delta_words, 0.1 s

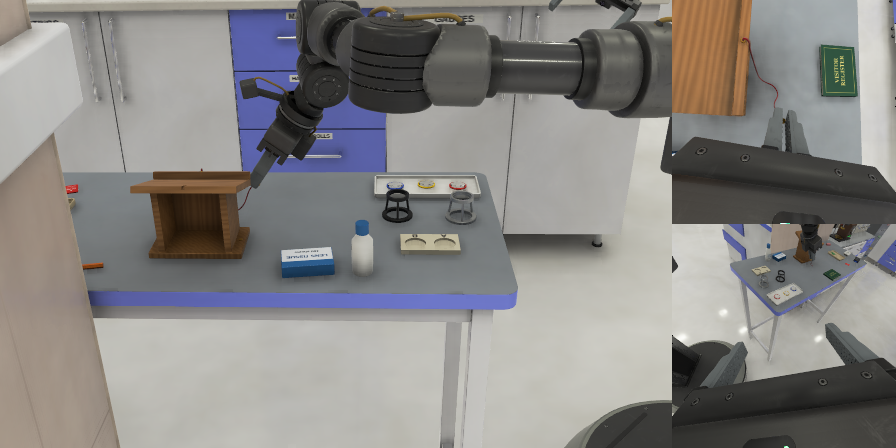R 450 347 1437, -67 53 -53, -74 -36 57, 110. L -140 513 1122, -54 83 11, 20 0 98, 6. Camera 580, -1 47 88, 100 2 0

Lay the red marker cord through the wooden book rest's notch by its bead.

R right 0 L left 4 up 55 away 5 cw 2 tipleft 2 close 6
